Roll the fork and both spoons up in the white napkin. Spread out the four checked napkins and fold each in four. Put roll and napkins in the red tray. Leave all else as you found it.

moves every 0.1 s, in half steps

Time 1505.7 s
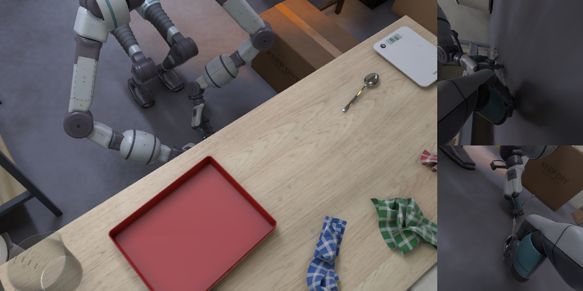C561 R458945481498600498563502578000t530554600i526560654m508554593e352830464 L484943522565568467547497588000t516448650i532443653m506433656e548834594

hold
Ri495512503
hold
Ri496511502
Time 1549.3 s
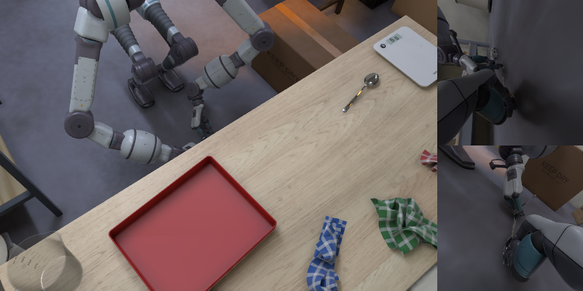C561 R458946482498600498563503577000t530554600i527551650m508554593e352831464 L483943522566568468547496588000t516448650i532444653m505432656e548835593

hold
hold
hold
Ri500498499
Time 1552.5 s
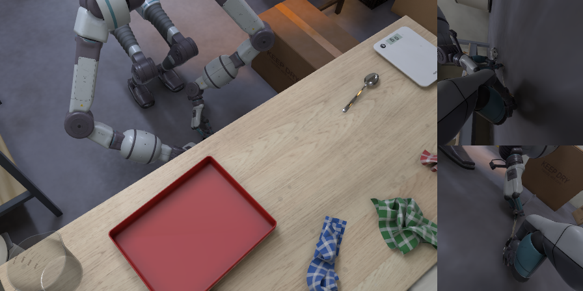C561 R458946482498600498563503577000t530554600i528550650m508554593e353831464 L483943522566568468547496588000t516448650i533443653m505431656e548835593

hold
hold
hold
Ri500498499
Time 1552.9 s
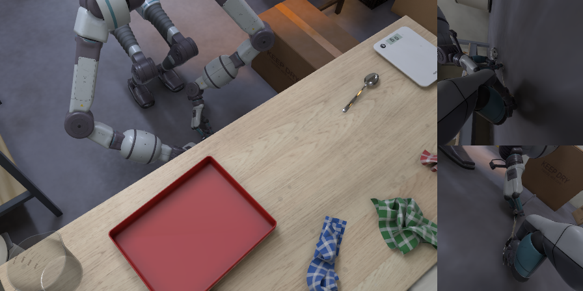C561 R458946482498600498563503577000t530554600i528551649m508554593e353831464 L483943522566568468547496588000t516448650i533443653m505431656e548835593

Ri500497499
hold
Ri500497499
Ri500497499
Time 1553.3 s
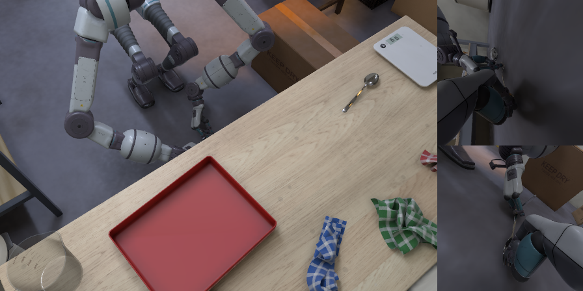C561 R458946482498600498563503577000t530554600i528550649m508554593e353831464 L483943522566568468547496588000t516448650i533443653m505431656e548835593

hold
hold
hold
hold
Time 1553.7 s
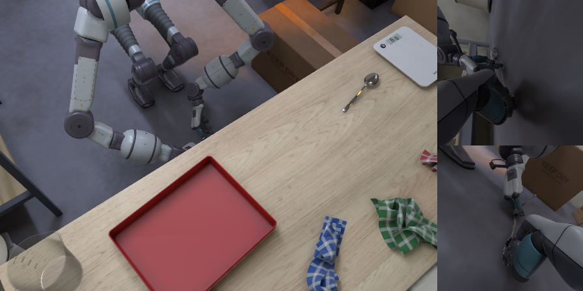C561 R458946482498600498563503577000t529554600i527550650m508554593e352831464 L483943522566568468547496588000t516448650i533443653m505431656e548835593

Ri500498499
hold
Ri500499499
hold
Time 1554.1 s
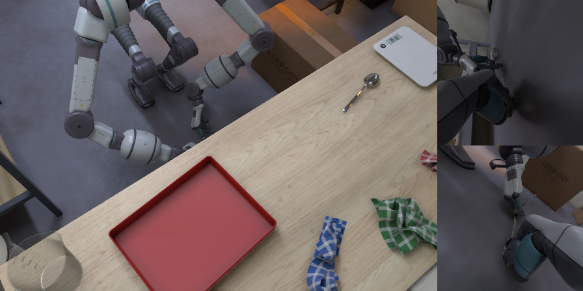C561 R458946482498600498563503577000t529554600i527551650m508554593e352831464 L483943522566568468547496588000t516448650i533443653m505431656e548835593

hold
hold
hold
hold
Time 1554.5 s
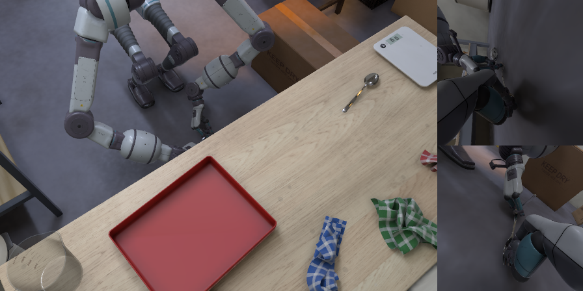C561 R458946482498600498563503577000t530554600i528551649m508554593e353831464 L483943522566568468547496588000t516448650i533443653m505431656e548835593

hold
Ri500498499
hold
hold
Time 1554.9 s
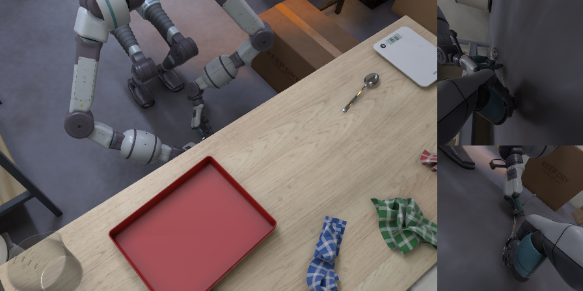C561 R458946482498600498563503577000t530554600i528551649m508554593e353831464 L483943522566568468547496588000t516448650i533443653m505431656e548835593

Ri500497499
hold
hold
hold
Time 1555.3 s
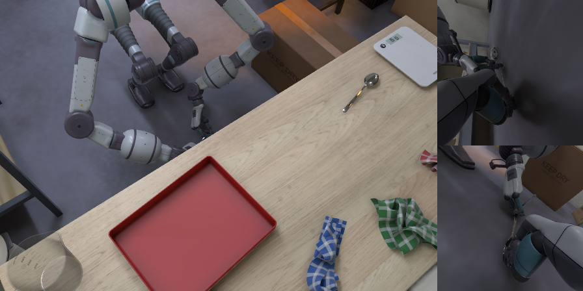C561 R458946482498600498563503577000t530554600i528550650m508554593e353831464 L483943522566568468547496588000t516448650i533443653m505431656e548835593

hold
Ri500498499
hold
hold
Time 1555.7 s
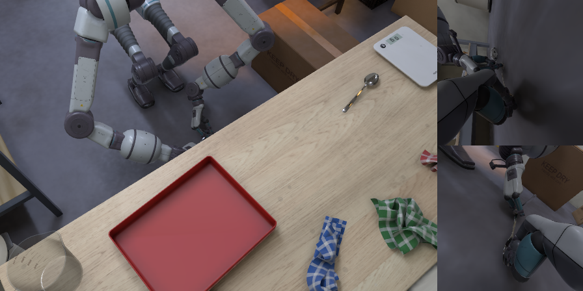C561 R458946482498600498563503577000t530554600i528550650m508554593e352831464 L483943522566568468547496588000t516448650i533443653m505431656e548835593

hold
Ri500499499
hold
hold
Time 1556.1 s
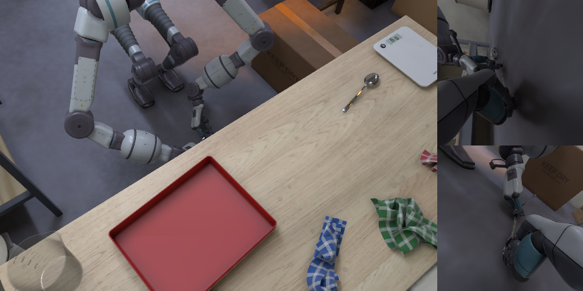C561 R458946482498600498563503577000t530554600i528551649m508554593e353831464 L483943522566568468547496588000t516448650i533443653m505431656e548835593

hold
Ri500498499
Ri500497499
hold
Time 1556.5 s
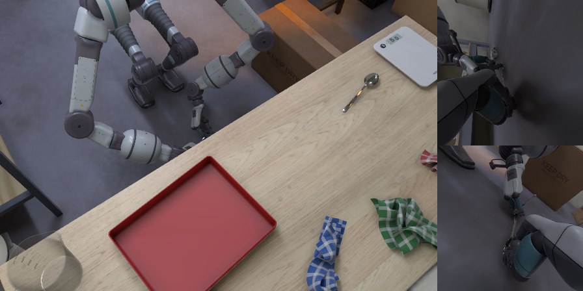C561 R458946482498600498563503577000t530554600i528550649m508554593e353831464 L483943522566568468547496588000t516448650i533443653m505431656e548835593

hold
Ri500497499
hold
hold
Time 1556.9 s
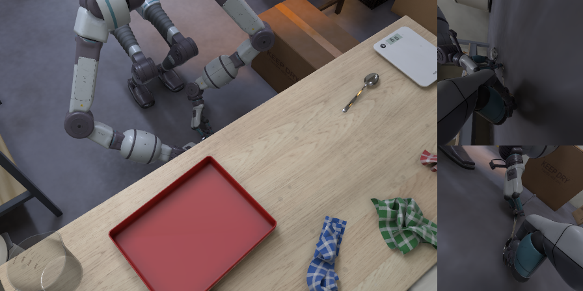C561 R458946482498600498563503577000t529554600i528550650m508554593e352831464 L483943522566568468547496588000t516448650i533443653m505431656e548835593

hold
Ri500498499
hold
hold
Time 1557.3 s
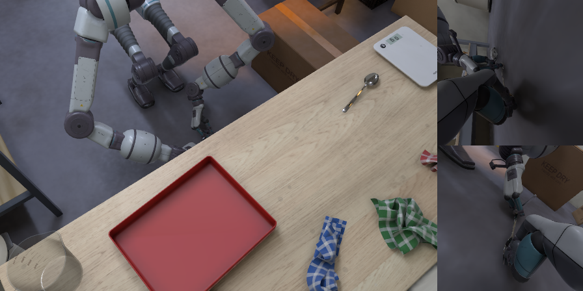C561 R458946482498600498563503577000t529554600i528550650m508554593e352831464 L483943522566568468547496588000t516448650i533443653m505431656e548835593

Ri500499499
hold
hold
Ri500499500
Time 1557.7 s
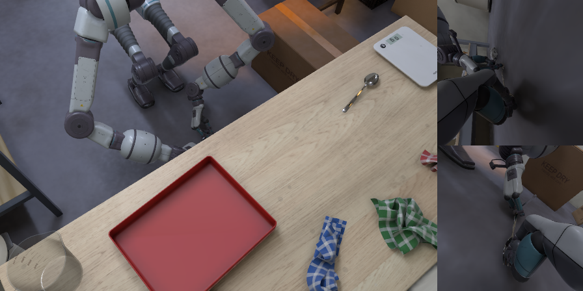C561 R458946482498600498563503577000t530554600i528551649m508554593e353831464 L483943522566568468547496588000t516448650i533443653m505431656e548835593

hold
hold
Li500499500
hold
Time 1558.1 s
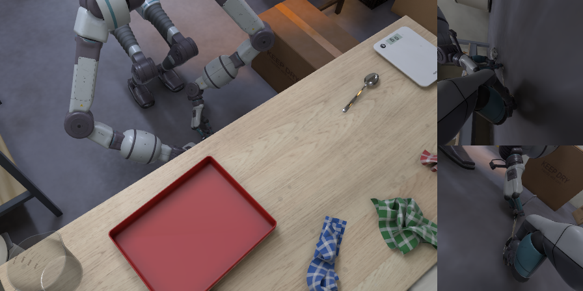C561 R458946482498600498563503577000t530554600i527551650m508554593e352831464 L483943522566568468547496588000t516448650i532443653m505431656e548835593

hold
Ri500500499 Lt502499500
Li501497501
Ri499500500
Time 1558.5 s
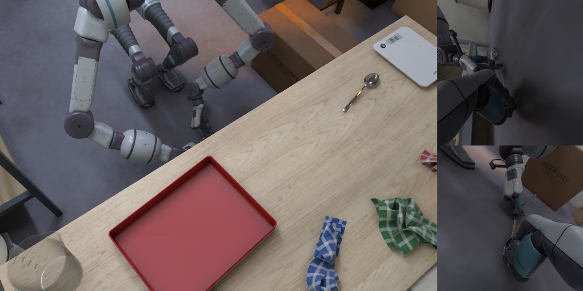C561 R458946482498600498563503577000t530554600i527551650m508554593e353831464 L483943522566568468547496588000t516449650i532445652m505431656e548835593

hold
Ri500499500
Li501497501
Ri500499499
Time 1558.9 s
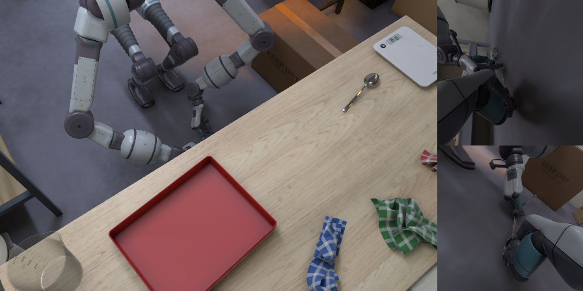C561 R458946482498600498563503577000t530554600i527551650m508554593e352831464 L483943522566568468547496588000t516448650i532444653m505431656e548835593

hold
Ri500498499
hold
Ri500497499 Lt501500500i501497501
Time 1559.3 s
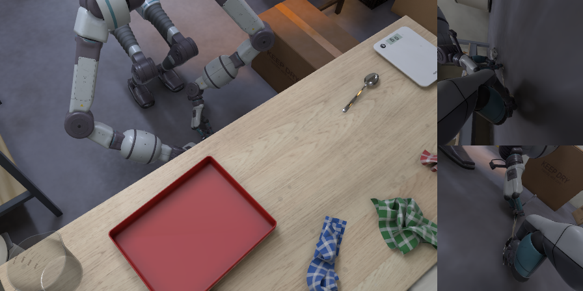C561 R458946482498600498563503577000t530555600i528551649m508554593e353831464 L483943522566568468547496588000t516448650i532444653m505431656e548835593

hold
Ri500497499
hold
hold
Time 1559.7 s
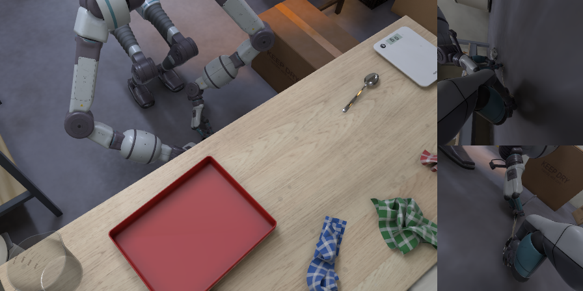C561 R458946482498600498563503577000t530554600i528550649m508554593e353831464 L483943522566568468547496588000t516448650i532444653m505431656e548835593

hold
hold
hold
hold
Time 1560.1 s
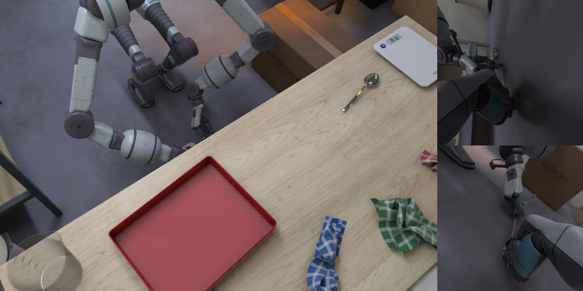C561 R458946482498600498563503577000t530554600i528550650m508554593e352831464 L483943522566568468547496588000t516448650i532444653m505431656e548835593

Ri500498499
hold
hold
hold
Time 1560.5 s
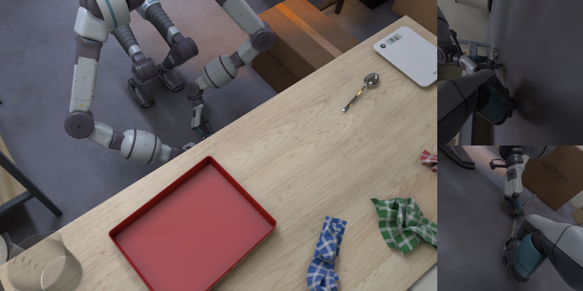C561 R458946482498600498563503577000t530554600i528550650m508554593e352831464 L483943522566568468547496588000t516448650i532444653m505431656e548835593

Ri500499499
hold
hold
hold
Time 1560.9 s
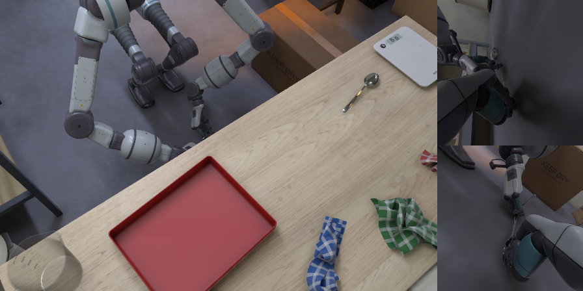C561 R458946482498600498563503577000t530554600i528551649m508554593e353831464 L483943522566568468547496588000t516448650i532444653m505431656e548835593

hold
Ri500498499
Ri500497499
hold
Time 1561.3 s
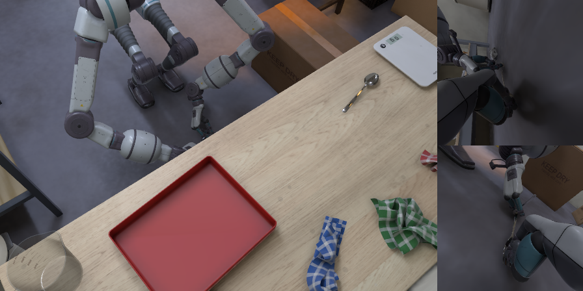C561 R458946482498600498563503577000t530554600i528551649m508554593e353831464 L483943522566568468547496588000t516448650i532444653m505431656e548835593

Ri501496499 Lt502499500
hold
hold
Ri500497498
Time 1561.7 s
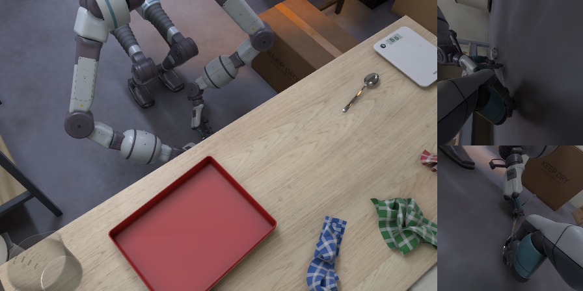C561 R458946481498600498563503577000t529554600i528551650m508554593e353831464 L483943522566568468547496588000t516448650i533444653m505431656e548835593

hold
Ri499498499
hold
hold
